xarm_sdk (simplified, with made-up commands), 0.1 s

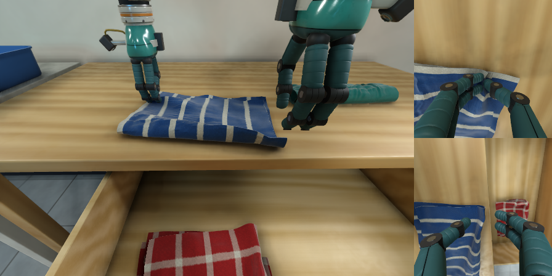R 400 -118 860, -1 1 -100, -100 3 1, 42, tips 0 -31 145, 12 29 146, -12 29 147. L 579 132 801, 0 -1 -100, 100 -2 0, 0, tips 0 9 145, 12 -7 147, -12 -7 146. Base. Head 0 38. Camera 188 0 972, 79 0 -61, 0 -100 0
right.set_servo_cartesian([400.4, -117.6, 859.8, 179.3, 0.3, -91.6])
right.set_gripper_position(285)
right.move_thumb(0.0, -30.5, 145.4)
right.move_index(11.5, 29.0, 146.4)
right.move_middle(-11.5, 28.8, 146.5)
left.set_servo_cartesian([579.2, 131.8, 800.5, -179.7, 0.5, 88.9])
left.set_gripper_position(0)
left.move_thumb(0.0, 9.1, 145.4)
left.move_index(11.5, -6.5, 146.8)
left.move_middle(-11.5, -6.5, 146.4)
base.move(0.0, 0.0, 0.0)
head.move(0.1, 37.9)

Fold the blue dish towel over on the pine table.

right.set_servo_cartesian([401.4, -117.6, 861.8, 179.3, 0.2, -91.6])
right.set_gripper_position(287)
right.move_thumb(0.0, -30.2, 144.8)
right.move_index(11.5, 29.1, 146.4)
right.move_middle(-11.5, 29.7, 146.3)
left.set_servo_cartesian([579.4, 131.6, 800.7, -179.8, 0.5, 88.9])
left.move_thumb(0.0, -6.4, 137.9)
left.move_index(11.5, 5.8, 140.7)
left.move_middle(-11.5, 5.7, 141.0)
base.move(0.1, 0.1, 0.0)
